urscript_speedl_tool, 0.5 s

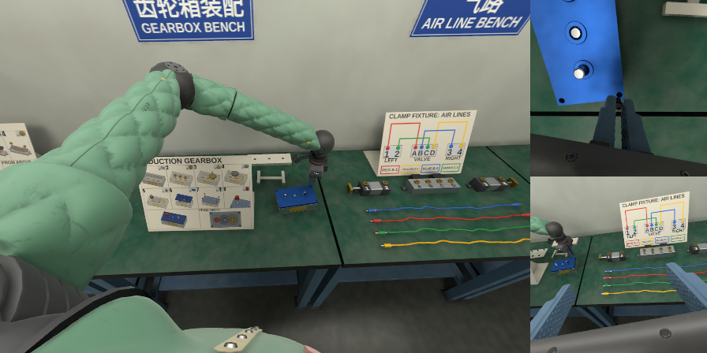R 655 219 107, -17 50 85, 98 -1 20, 110. L 198 680 600, -1 100 0, 18 0 98, 9. Base. Head 16 47. Camera 1591, 0 74 68, 100 0 0

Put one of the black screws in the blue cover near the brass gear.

speedl(in_tool([0.000, 0.000, 0.001, 0.00, 0.00, 0.00]), a=5) # right
rq_move(0) # right
speedl(in_tool([0.001, -0.001, 0.038, 0.01, -0.01, 0.01]), a=5) # left
rq_move(254) # left
set_base([0.000, 0.000, 0.000])
set_head([0.00, 0.00])
